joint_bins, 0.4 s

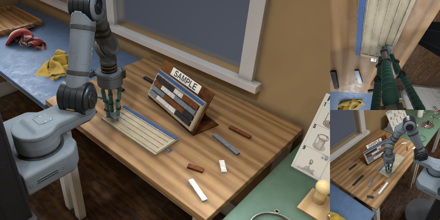R joints 0 -29 19 136 -7 30 51, 440 127 47, 0 0 -100, -49 -87 0, 29. Torso joints 741. Base. Camera -255 -853 875, 59 57 -57, 70 -71 1

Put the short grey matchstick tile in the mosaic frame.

124 129 128 130 123 126 139 38 128 128 128 128
